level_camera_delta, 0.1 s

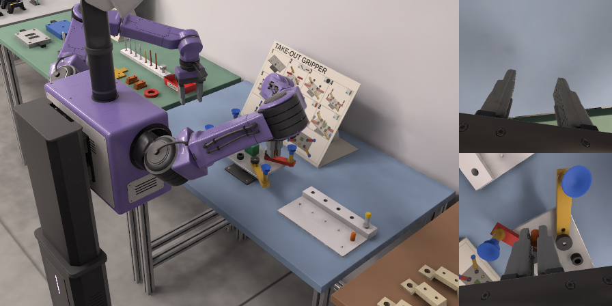R 144 951 1417, 0 100 -1, -93 0 -37, 12. L -123 967 1766, 0 100 0, -93 0 -36, 52. Base. Camera 1938, 1 56 83, 100 -1 0

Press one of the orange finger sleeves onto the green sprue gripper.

R461485557501480501489 L500500500500500500500 B500500500
